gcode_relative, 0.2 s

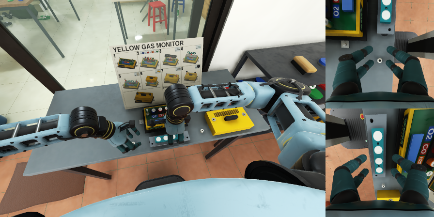R 311 -89 72, 0 1 -100, 100 -4 0, 54, tips 19 -35 131, 19 35 131, -19 35 131, -19 -35 131. L 321 70 49, 0 -46 -89, -100 -2 1, 28, tips 19 22 131, 19 -22 131, -19 -22 131, -19 23 131. Base. Head -11 56. Camera 123 -12 551, 55 -11 -83, -19 -98 0

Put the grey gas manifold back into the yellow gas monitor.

T1 G91 G1 X-2.5 Y4.8 Z-4.7 A-0.2 B-0.1 C0.7 S54.0
T2 G91 G1 X-0.1 Y-0.1 Z-0.3 A0.0 B0.0 C0.0 S28.2
